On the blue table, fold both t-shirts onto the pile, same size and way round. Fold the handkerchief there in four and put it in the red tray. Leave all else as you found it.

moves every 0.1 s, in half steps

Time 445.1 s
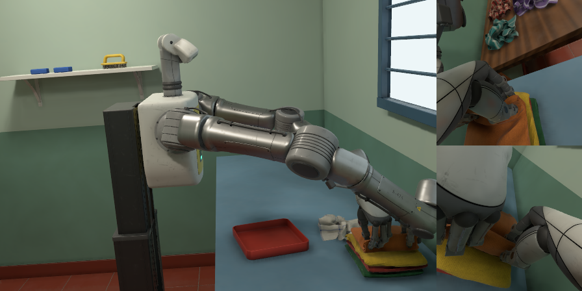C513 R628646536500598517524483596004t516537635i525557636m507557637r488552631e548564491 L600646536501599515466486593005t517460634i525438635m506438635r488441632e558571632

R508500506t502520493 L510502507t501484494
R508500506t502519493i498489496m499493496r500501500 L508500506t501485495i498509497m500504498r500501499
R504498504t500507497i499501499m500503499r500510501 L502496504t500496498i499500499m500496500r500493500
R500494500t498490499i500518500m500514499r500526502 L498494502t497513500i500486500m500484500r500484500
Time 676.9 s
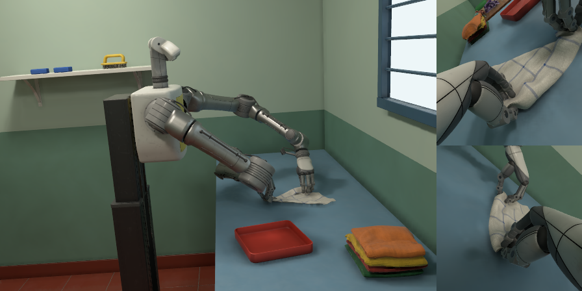C513 R540664700511599501599489508000t518544633i525559635m507562635r489555631e525611610 L588667721500600499493501600019t516464632i525430634m506428634r489430631e528575793

Rt500509497 Lt499498500i500502500m500502500r500502500
Rt500508497 Lt499498500m500502500r500502500
Rt500508497 Lt499498500i500502500m500502500r500502500
Rt500508497 Lt499498500i500502500m500503500r500502500
Rt500509497 Lt499498499i500502500r500502500
Rt500509497 Lt499498499i500502500r500502500
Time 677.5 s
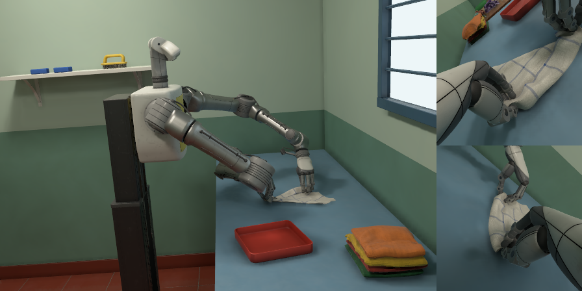C513 R540664700511599501599489508000t518544633i525559635m507562635r489555631e525611610 L588667721500600499493501600012t517461632i525433634m506431634r489433631e528575793

Rt500509497 Lt499497500i500502500m500502500r500502500
Rt500508497 Lt499498500
Rt500508497 Lt499498500m500502500
Rt500508497 Lt499498500i499502500m500502500r500502500
Rt500509497 Lt499498500
Rt500509497 Lt499498500i500502500m500502500r500502500
Rt500508497 Lt499498500i500502500m500502500r500502500
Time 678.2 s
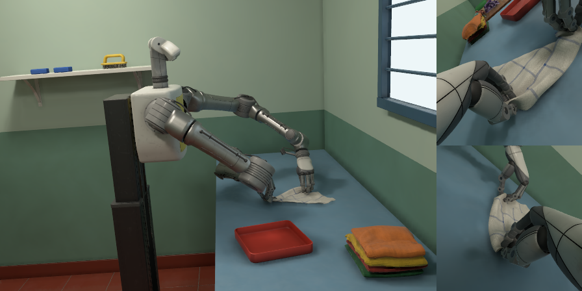C513 R540664700511599501599489508000t518544633i525559635m507562635r489555631e525611610 L588667721500600499493501600005t517457632i524437634m506435635r489437631e528575793

Rt500508497 Li500502500m500502500r500502500
Rt500508497 Lt499498499i500503499m500503499r500502500
Rt500509497 Lt499497499r500502500
Rt500509497 Lt499497499i500502500
Rt500509497 Lt499497499i500502500m500502500
Rt500508497 L496494500t499497499
Rt500508497 L496488502t499497499r500501500e504492498
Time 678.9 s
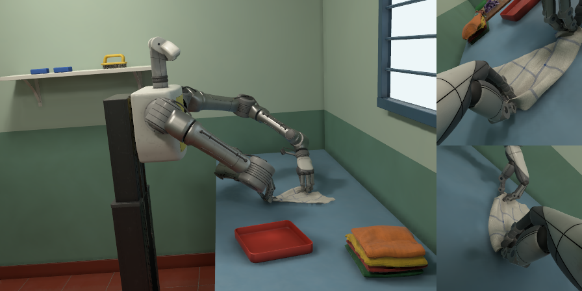C513 R540664700511599501599489508000t518544633i525559635m507562635r489555631e525611610 L588667721500600499493501600001t518455632i524439634m506437634r489440631e527574793

Rt500508497 L496484504t500496499i500503499
Rt500508497 L496482504t500496499
Rt500509497 L496478506t500496499m500502499r500501500
Rt500509497 L496478506t500496499
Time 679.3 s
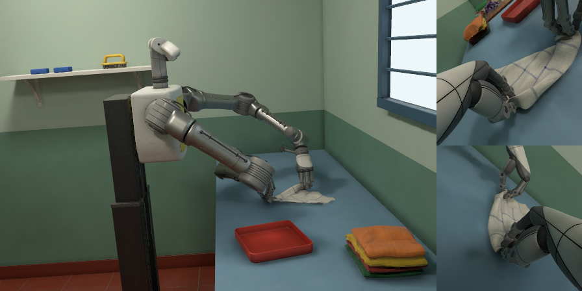C513 R540664700511599501599489508000t518544633i525559635m507562635r489555631e525611610 L588663723501600499493501600000t518455632i525439634m506438634r489441631e527571795

Rt500509497 L496478506t500496499i499503499
Rt500508497 L496478506t500496499
Rt500508497 L496476508t500496499m500502500
Rt500508497 L496478506t500496499r500501500
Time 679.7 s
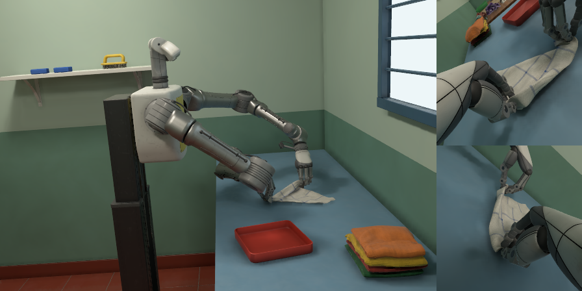C513 R540664700511599501599489508000t518544633i525559635m507562635r489555631e525611610 L587659724501600499493501600000t518455632i524439634m506438634r489441631e526569797

Rt500509497 L496480504t500496498
Rt500509497 L496484504t500496498i500504499m500503499
Rt500508497 L496488504t500495498
Rt500508497 L496492502t500495499
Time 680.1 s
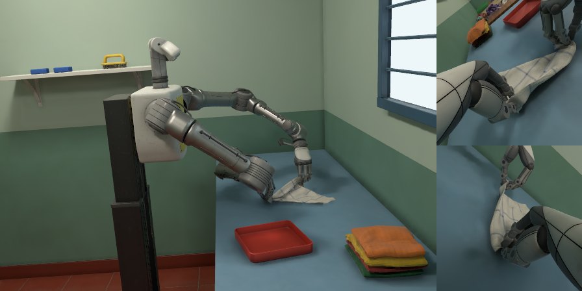C513 R540664700511599501599489508000t518544633i525559635m507562635r489555631e525611610 L587656726500600499492501600000t518455632i525440634m506439635r489442631e525567799

Rt500508497 L498494498t500495499
Rt500509497 Lt500495498i499504499
Rt500509497 Lt500495498r500501500
Rt500509497 Lt500495498
R498496498t500508497 Lt500494498
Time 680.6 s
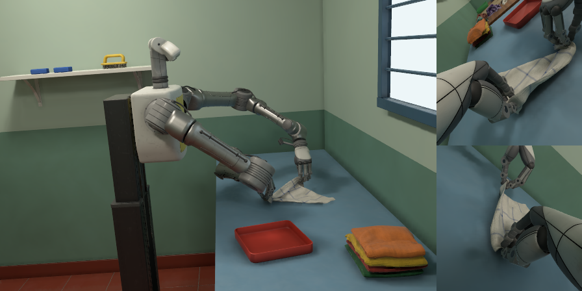C513 R540664700511599501599489508000t518544633i525559635m507562635r489555631e525611610 L587656726500600499493501600000t518456632i524440635m506439635r489443631e525567799

R498492494t500508497 L496494500500498500500t500494498
R501486490500502502500t500508497 L494488502500494500500t500494498
R501478486t500509497 L494480504502490500500t500494498e498478506
R503470482500502502500t500509497 L492476506502486500500t500494498e498472508
